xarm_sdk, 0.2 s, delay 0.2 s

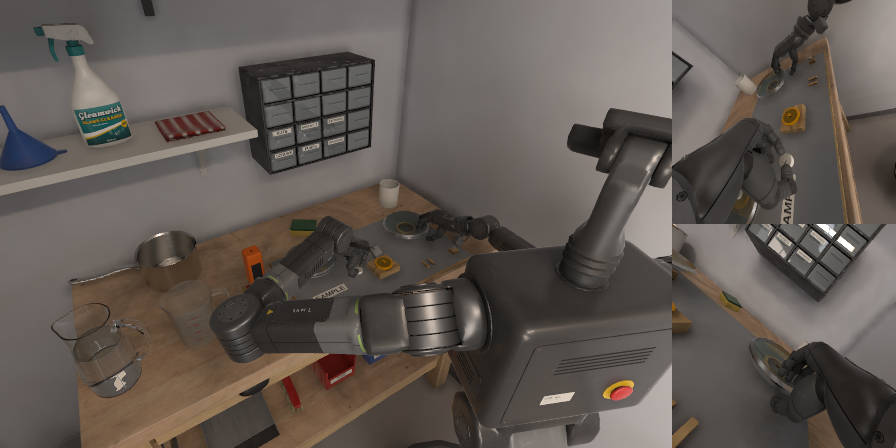R 641 -37 48, 41 31 -86, 69 51 52, 30, tips 15 24 124, 21 69 125, 4 69 125, -12 70 122, -27 72 109. L 416 245 113, 0 -1 -100, -80 60 -1, 7, tips 18 -30 107, 18 -61 108, 6 -44 69, -10 -41 61, -21 -40 55. Base. Camera -356 409 836, 81 -11 -58, -14 -99 -1
right.set_servo_cartesian([641.1, -36.9, 47.5, 148.9, -0.1, 126.7])
right.set_gripper_position(264)
right.move_thumb(14.6, 24.5, 124.5)
right.move_index(20.9, 69.3, 125.4)
right.move_middle(4.1, 69.3, 125.0)
right.move_ring(-12.4, 69.8, 121.7)
right.move_little(-27.5, 71.9, 109.2)
left.set_servo_cartesian([416.3, 244.9, 112.6, -179.6, -0.2, -127.0])
left.set_gripper_position(63)
left.move_thumb(18.0, -30.4, 106.9)
left.move_index(18.2, -61.4, 108.0)
left.move_middle(6.2, -43.8, 68.5)
left.move_ring(-10.0, -40.8, 60.9)
left.move_little(-21.4, -40.1, 55.3)
base.move(0.0, 0.0, 0.0)

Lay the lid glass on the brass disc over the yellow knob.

right.set_servo_cartesian([641.7, -36.7, 47.1, 148.9, -0.1, 126.7])
right.set_gripper_position(144)
right.move_thumb(14.7, 31.8, 124.5)
right.move_index(20.9, 61.9, 125.4)
right.move_middle(4.1, 61.9, 125.1)
right.move_ring(-12.4, 62.4, 121.8)
right.move_little(-27.6, 64.3, 109.2)
left.set_gripper_position(40)
left.move_thumb(17.6, -32.3, 105.7)
left.move_index(18.8, -57.6, 106.3)
left.move_middle(6.2, -43.8, 68.4)
left.move_ring(-10.2, -40.1, 61.4)
left.move_little(-21.0, -40.1, 55.2)
base.move(-0.1, -0.1, 0.0)
